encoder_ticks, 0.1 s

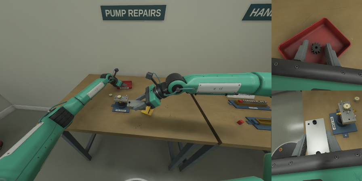R joints 107 52 -102 130 -78 35 -6, 464 -45 984, 14 75 -65, 98 -18 0, 46. L joints 68 16 -59 57 -105 50 -22, 859 33 841, 49 -58 -65, -76 -64 0, 42. Torso joints 525. Camera 142 -9 1328, 78 -7 -62, -9 -100 0
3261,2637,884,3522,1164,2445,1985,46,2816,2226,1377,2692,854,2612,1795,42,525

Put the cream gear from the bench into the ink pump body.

3262,2638,884,3523,1164,2445,1985,36,2841,2242,1378,2726,854,2641,1827,42,525
